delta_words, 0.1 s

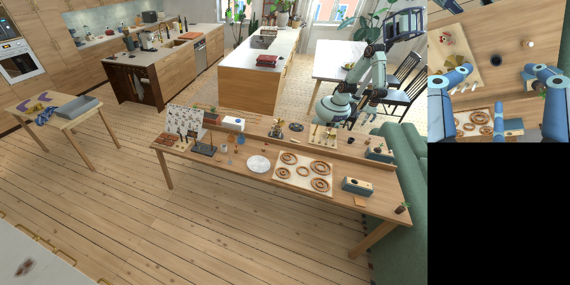R 1228 990 1332, 0 100 0, 39 0 -92, 100, tips 0 -58 147, 50 29 147, -50 29 147. Base. Camera 1236, -3 66 75, 100 5 0

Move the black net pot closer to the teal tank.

R left 1 away 1 tipaway 0 open 1t500500500i500500500m499501500 B521503479
